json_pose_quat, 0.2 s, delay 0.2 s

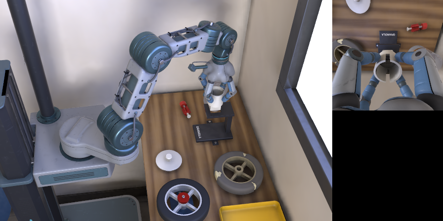R 564 90 1021, 0 0 -100, 73 68 0, 51, tips 0 -35 156, 36 0 157, 0 35 157, -35 0 157. Base. Camera 190 -999 2074, 12 70 -71, 99 -17 0
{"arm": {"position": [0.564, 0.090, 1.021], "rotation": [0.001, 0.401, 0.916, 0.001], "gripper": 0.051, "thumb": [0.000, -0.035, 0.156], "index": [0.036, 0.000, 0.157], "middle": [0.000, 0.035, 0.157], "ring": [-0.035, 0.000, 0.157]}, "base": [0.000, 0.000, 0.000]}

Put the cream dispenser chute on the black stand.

{"arm": {"position": [0.565, 0.092, 1.014], "gripper": 0.037, "thumb": [0.000, -0.016, 0.149], "index": [0.005, 0.000, 0.144], "middle": [0.000, 0.005, 0.143], "ring": [-0.006, 0.000, 0.143]}}
